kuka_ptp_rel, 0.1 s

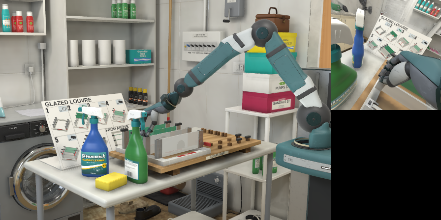R joints 62 26 105 5 30, 375 -537 157, 35 -2 -94, 7 -100 5, 9, tips 15 35 124, 20 59 125, 4 58 125. Torso joints 606. Base. Camera 1423 665 520, -68 -71 -17, -72 69 1

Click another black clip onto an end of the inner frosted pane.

PTP_REL {A1 -0.01, A2 0.28, A3 -0.08, A4 -0.20, A5 0.01}
GRIP(0.0)
SET_thumb({thumb_x 1.2, thumb_y 3.6, thumb_z -2.0})
SET_index({index_x 0.3, index_y -1.7, index_z -1.0})
SET_middle({middle_x 0.3, middle_y -1.5, middle_z -1.3})
